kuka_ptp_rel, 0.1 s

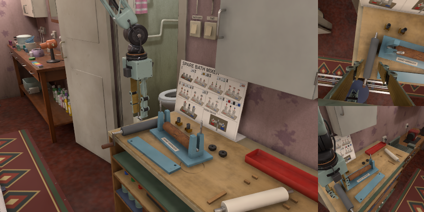R joints 15 38 109 1 32 -14, 743 -195 119, 2 0 -100, -2 -100 0, 58. Torso joints 164. Base. Camera 151 -1112 591, 56 73 -38, 79 -61 0

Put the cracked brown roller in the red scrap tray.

PTP_REL {A1 0.52, A2 -0.85, A3 -0.29, A4 0.65, A5 0.84, A6 -4.71}
